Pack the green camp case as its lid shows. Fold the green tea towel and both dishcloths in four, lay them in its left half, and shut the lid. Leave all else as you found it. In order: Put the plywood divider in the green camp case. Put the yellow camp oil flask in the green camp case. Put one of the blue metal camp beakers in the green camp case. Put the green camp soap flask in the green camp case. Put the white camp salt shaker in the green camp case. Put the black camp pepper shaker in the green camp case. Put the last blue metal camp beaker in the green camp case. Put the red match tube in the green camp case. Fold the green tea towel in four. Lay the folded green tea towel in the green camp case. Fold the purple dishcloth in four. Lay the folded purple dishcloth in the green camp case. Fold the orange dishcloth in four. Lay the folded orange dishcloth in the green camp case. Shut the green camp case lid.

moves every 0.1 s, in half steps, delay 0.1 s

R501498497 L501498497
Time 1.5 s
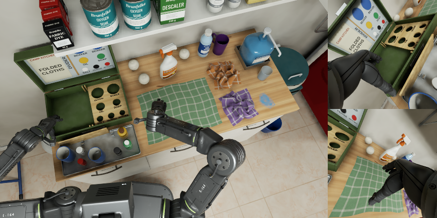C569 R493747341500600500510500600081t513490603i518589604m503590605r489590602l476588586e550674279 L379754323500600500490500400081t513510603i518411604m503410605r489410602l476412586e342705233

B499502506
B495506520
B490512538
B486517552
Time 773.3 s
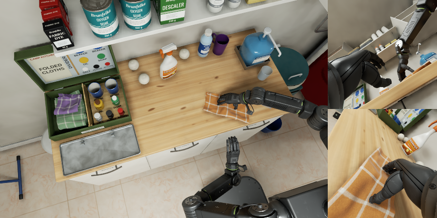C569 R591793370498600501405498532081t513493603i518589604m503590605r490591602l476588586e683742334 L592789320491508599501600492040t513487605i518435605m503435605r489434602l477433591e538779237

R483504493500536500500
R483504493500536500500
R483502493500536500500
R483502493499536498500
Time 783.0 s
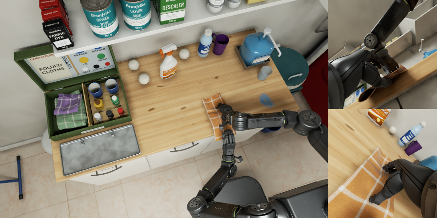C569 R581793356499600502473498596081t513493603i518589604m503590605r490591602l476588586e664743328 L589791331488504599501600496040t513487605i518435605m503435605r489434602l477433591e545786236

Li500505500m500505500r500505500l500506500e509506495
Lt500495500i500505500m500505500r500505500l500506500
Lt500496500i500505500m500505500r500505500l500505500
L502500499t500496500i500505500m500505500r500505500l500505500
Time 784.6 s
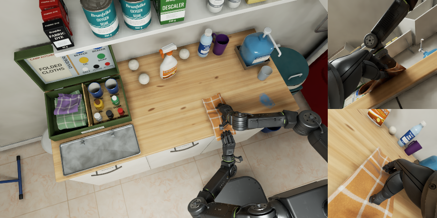C569 R581793356499600502474498596081t513493603i518589604m503590605r490591602l476588586e664743328 L589791331488504599501600496000t513469606i518458606m503459606r489461603l476459592e546787235

L502502499t502477491i498511495m501507496
Lt503470486i497516493m501510495e511510490
L502502499
L501502497
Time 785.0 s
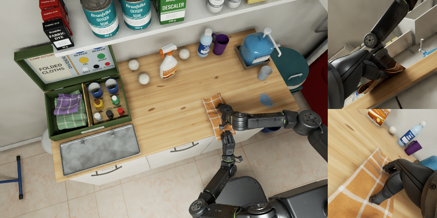C569 R581793356499600502474498596081t513493603i518589604m503590605r490591602l476588586e664743328 L589792331488504599501600496000t513468606i519458606m505459607r489462602l477461592e547788233

Li497515493
L502502499
hold
hold
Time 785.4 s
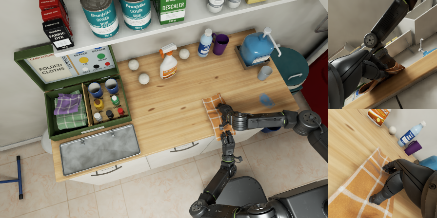C569 R581793356499600502474498596081t513493603i518589604m503590605r490591602l476588586e664743328 L589792331488504599501600496000t513468606i519458606m507459607r489462602l477461592e548789232

L502500499
L502502499
hold
hold
hold
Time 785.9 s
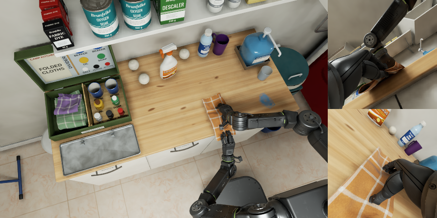C569 R581793356499600502474498596081t513493603i518589604m503590605r490591602l476588586e664743328 L589793331488504599501600496000t513468606i519458606m507459607r489462602l477461592e548789233

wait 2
R503498497t500512502i500491501m500493500r500494500l500497502
R504492499497498499500t499511502i500485501m500489500r500488500l500492504e503484503
R504482501497496499500i500486501m500488500e502476506
R506476504i500495500m500488500r500490499l501493503e502468508
R508472506500496500500t500502500i500496500m500495500r500496500l501493503e507470508
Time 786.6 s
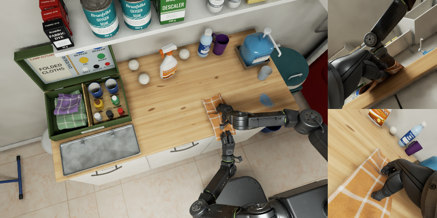C569 R581791356500600501472499596061t512503605i518575605m503578605r490579602l476580589e664741329 L589793331488504599501600496000t513468606i519458606m507459607r489462602l477461592e548789233

R513468508500494500500t500502500m500496500r500495500e512464511
R525456513503484501500i500498500e532446519
R538442521505474503500t500503500i500497500m500498500e557428526
R554430524508466504500t501514499i500492499m500495499e583434528
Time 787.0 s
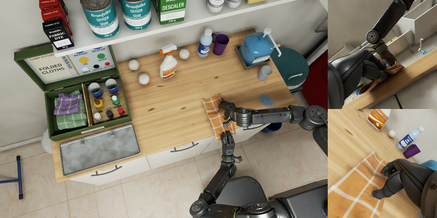C569 R584785358499600502466498594054t512506605i518572605m503573605r490573602l477574592e667734331 L589793331488504599501600496000t513468606i519458606m507459607r489462602l477461592e548789233

R567426524508462504500t500501500i500499500m500499500e594444524
R578432521508466506500t500497500i500503500m500501500l499502499
R587440514509472508500
R595450507511476509500e626496505
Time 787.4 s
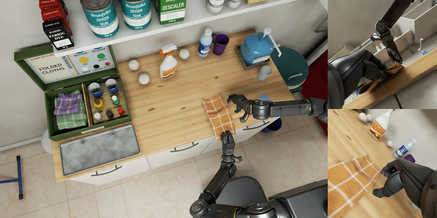C569 R595773362496600507447492585050t513508605i518571605m503571605r490573602l477574592e683724336 L589793331488504599501600496000t513468606i519458606m507459607r489462602l477461592e548789233

R600456503511478509500e627498496
R602460502511478509500l500502499
R601460500511478509500
R601462494511480509500
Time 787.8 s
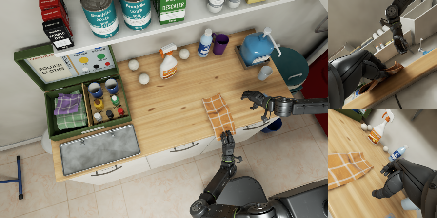C569 R612765363489598513437483576053t513507605i518572605m503572605r490573602l477573592e705722336 L589793331488504599501600496000t513468606i519458606m507459607r489462602l477461592e548789233

R602466490511482509500l499502499
R602470483509486510500
R602472477509488508500
R600474471507492508500l499503499e607496435
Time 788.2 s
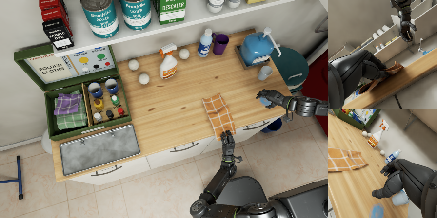C569 R629759362481597518431474567053t513507605i518572605m503572605r490573602l477572593e727722329 L589793331488504599501600496000t513468606i519458606m507459607r489462602l477461592e548789233

R599474469507492508500
R592478472506492506500
R582480475504494507500
R563484479504496505500
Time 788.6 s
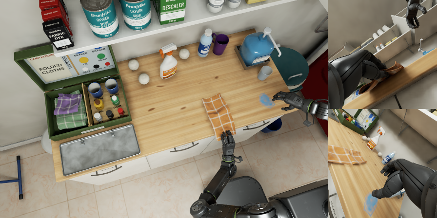C569 R646755357475595522429467562053t513507605i518572605m503572605r490573602l477572593e745722317 L589793331488504599501600496000t513468606i519458606m507459607r489462602l477461592e548789233

R546488485503496503500
R525494492
R511498496
hold
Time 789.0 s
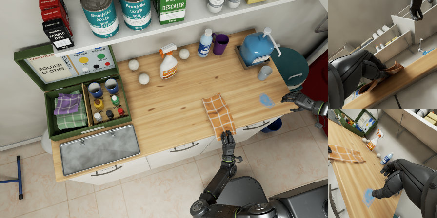C569 R654753355473594523428465560053t513507605i518572605m503572605r490573602l477572593e754723308 L589793331488504599501600496000t513468606i519458606m507459607r489462602l477461592e548789233

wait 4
R497498497
hold
hold
hold
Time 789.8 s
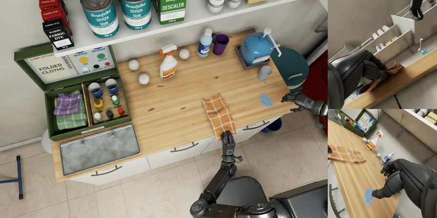C569 R654753355473594523428465560053t513507605i518572605m503572605r490573602l477572593e754723308 L589793331488504599501600496000t513468606i519458606m507459607r489462602l477461592e548789233

hold
L498490501494498500500
L496480501483496499500
L497470503472496497500
L496462506465496495500
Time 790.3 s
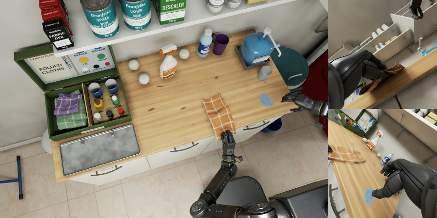C569 R654753355473594522428465560053t513507605i518572605m503572605r490573602l477572593e754723308 L589792332487508599501600492000t513468606i519458606m507459607r489462602l477461592e548789232

L494456508462496494500
L493450511460496494500
L492446513460496494500
L490444516460498494500
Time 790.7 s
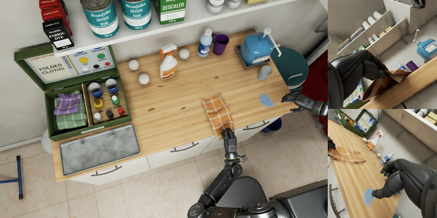C569 R654753355473594523428465560053t513507605i518572605m503572605r490573602l477572593e754723308 L587785333485530594505595470000t513467606i519457606m507459607r489462602l477461592e545786229

L487440519460500494500
L486438521460502494500
L484438522460502494500
L482438523460502494500
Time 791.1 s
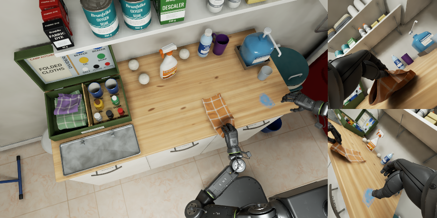C569 R654753355473594523428465560053t513507605i518572605m503572605r490573602l477572593e754723308 L585776337486553584509585448000t513467606i519457606m507459607r489462602l477461592e541783233

L480438521465500495500
L480436521467500496500
L478436522469500495500
L478436522469502495500e478444568
